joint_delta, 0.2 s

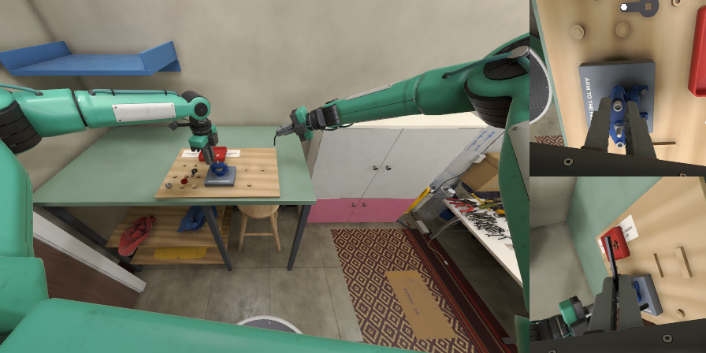R joints 117 11 -146 71 -141 -38 -15, 761 20 178, 21 84 -50, -11 -48 -87, 4. L joints 110 43 -116 91 104 -78 127, 641 277 111, 0 0 -100, 99 -11 0, 15. Torso joints 581. Camera 138 10 536, 71 8 -70, 11 -99 0

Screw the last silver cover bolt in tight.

R500500500500500500500496 L504496483502502517702500
